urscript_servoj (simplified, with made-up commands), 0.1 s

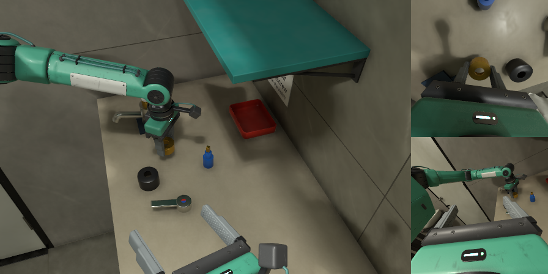R joints 13 33 -19 124 -71 62 -35, 428 -66 331, -5 100 -7, 94 2 -33, 110. L joints 51 47 -70 87 65 -80 162, 598 331 46, -1 1 -100, -82 -57 0, 48. Torso joints 796. Base. Camera 330 -306 773, 37 59 -72, 84 -55 -1
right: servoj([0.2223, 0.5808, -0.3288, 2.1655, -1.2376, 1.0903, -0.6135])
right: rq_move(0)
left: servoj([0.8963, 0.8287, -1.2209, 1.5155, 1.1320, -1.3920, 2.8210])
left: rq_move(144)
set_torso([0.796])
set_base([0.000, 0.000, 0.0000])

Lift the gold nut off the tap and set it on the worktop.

left: servoj([0.8726, 0.8126, -1.2270, 1.4874, 1.1119, -1.3555, 2.8051])
left: rq_move(166)
